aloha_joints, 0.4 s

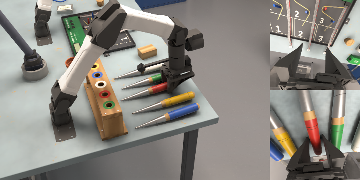R joints 2 38 77 60 90 1, 463 -283 813, 7 1 -100, -2 100 1, 45. L joints 0 25 72 82 89 1, 398 297 929, 0 -1 -100, -2 100 -1, 75. Camera 85 -1166 1650, 21 72 -66, 95 -31 -4
[0.001, 0.432, 1.265, 1.440, 1.561, 0.025, 1.00, 0.038, 0.669, 1.352, 1.050, 1.565, 0.019, 0.60]

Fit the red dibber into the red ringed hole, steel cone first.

[0.000, 0.432, 1.265, 1.440, 1.561, 0.025, 1.00, 0.038, 0.676, 1.343, 1.059, 1.568, 0.019, 0.48]
